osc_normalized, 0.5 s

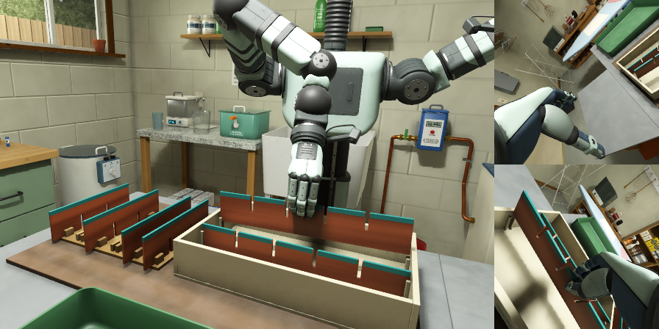R 523 -58 110, 0 -2 -100, 100 -8 0, 2, tips 13 32 105, 17 47 106, 3 46 105, -10 42 103. L 468 283 312, 0 0 -100, -100 0 0, 81, tips 13 10 103, 18 -89 104, 3 -89 105, -11 -90 102. Base. Camera 1095 -84 334, -96 -14 -25, -15 99 3

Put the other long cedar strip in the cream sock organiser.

[0.000, 0.011, -0.023, -0.046, 0.018, 0.000, 1.00, 0.000, 0.000, 0.000, 0.000, 0.000, 0.000, 0.000, 0.000, 0.000, 0.000, 0.000, 0.000, 0.000, 0.000, 0.000, 0.000, 0.000, 0.000, -1.00, 0.000, 0.000, 0.000, 0.000, 0.000, 0.000, 0.000, 0.000, 0.000, 0.000, 0.000, 0.000, 0.000, 0.000, 0.000]
